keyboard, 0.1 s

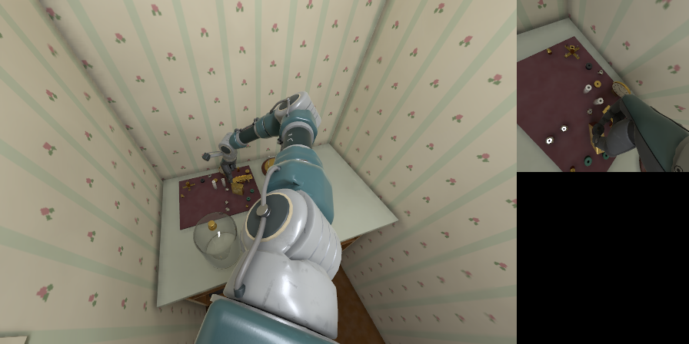R -142 667 534, 18 90 -39, -48 43 76, 9, tips 16 29 124, 15 62 126, 7 45 63, -10 43 56, -22 41 51. Base. Head -73 49. Camera 790, 0 75 66, 100 0 0

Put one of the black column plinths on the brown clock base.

> d10 r2 w6 i1 e4 l1 x9
